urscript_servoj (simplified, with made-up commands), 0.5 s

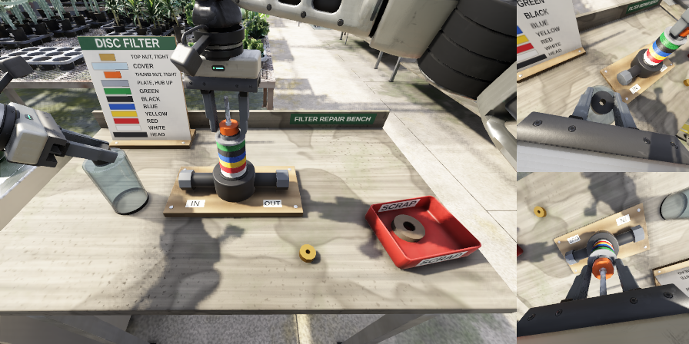R joints 107 0 -90 65 106 -97 -107, 467 53 184, 0 0 -100, 13 99 0, 45. L joints 101 88 -96 118 106 -51 -19, 441 288 146, 50 -49 -71, -70 -71 0, 35. Torso joints 364. Base. Head 0 43. Camera 122 -1 392, 73 0 -69, 0 -100 0
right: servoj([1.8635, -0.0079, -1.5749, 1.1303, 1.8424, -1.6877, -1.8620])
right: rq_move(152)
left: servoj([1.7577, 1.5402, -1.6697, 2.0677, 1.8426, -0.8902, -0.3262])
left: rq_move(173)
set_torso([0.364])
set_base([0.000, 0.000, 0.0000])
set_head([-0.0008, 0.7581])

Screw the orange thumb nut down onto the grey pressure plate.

right: servoj([1.8487, -0.0116, -1.5520, 1.1229, 1.8192, -1.7036, -2.3590])
right: rq_move(196)
left: servoj([1.7552, 1.5371, -1.6728, 2.0630, 1.8447, -0.8914, -0.3267])
left: rq_move(196)
set_base([0.000, 0.000, -0.0002])
